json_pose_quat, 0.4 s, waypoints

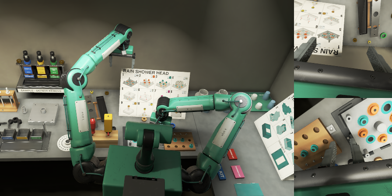R 403 -78 99, 0 0 -100, 20 98 0, 29. L 642 163 351, 0 0 -100, 0 100 0, 110. Base. Camera -611 53 1306, 73 -3 -69, 5 -99 9
{"right": {"position": [0.403, -0.078, 0.099], "rotation": [0.002, 0.103, 0.995, 0.002], "gripper": 0.029}, "left": {"position": [0.642, 0.163, 0.351], "rotation": [0.001, 0.000, -1.000, 0.000], "gripper": 0.110}, "base": [0.000, 0.000, 0.000]}

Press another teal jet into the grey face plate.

{"right": {"position": [0.416, -0.167, 0.084], "rotation": [0.001, 0.030, 1.000, -0.001]}, "left": {"position": [0.643, 0.163, 0.351]}}
